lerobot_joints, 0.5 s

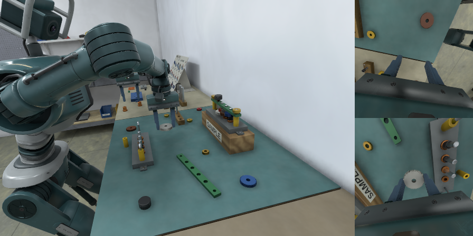R joints 113 30 -113 107 -74 74 -19, 422 -102 88, 0 0 -100, -100 1 0, 48. L joints 124 62 -111 137 -73 85 -19, 302 217 127, 0 0 -100, -100 0 0, 61. Torso joints 347. Base. Camera 342 -775 384, 17 91 -37, 97 -22 -8
{"right_j1.pos": 112.8, "right_j2.pos": 30.3, "right_j3.pos": -113.1, "right_j4.pos": 107.3, "right_j5.pos": -74.0, "right_j6.pos": 74.1, "right_j7.pos": -18.9, "right_grip.pos": 44, "left_j1.pos": 123.5, "left_j2.pos": 62.3, "left_j3.pos": -111.2, "left_j4.pos": 137.3, "left_j5.pos": -73.2, "left_j6.pos": 85.1, "left_j7.pos": -18.7, "left_grip.pos": 55, "t1.pos": 346.8, "forward.pos": 0.0, "left.pos": 0.0, "turn_left.pos": 0.0}

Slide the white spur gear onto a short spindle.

{"right_j1.pos": 118.2, "right_j2.pos": 31.2, "right_j3.pos": -111.0, "right_j4.pos": 125.4, "right_j5.pos": -72.7, "right_j6.pos": 72.2, "right_j7.pos": -2.6, "right_grip.pos": 35, "left_j1.pos": 123.5, "left_j2.pos": 62.2, "left_j3.pos": -111.2, "left_j4.pos": 137.2, "left_j5.pos": -73.2, "left_j6.pos": 85.2, "left_j7.pos": -18.7, "left_grip.pos": 55, "t1.pos": 346.6, "forward.pos": 0.1, "left.pos": 0.0, "turn_left.pos": 0.0}
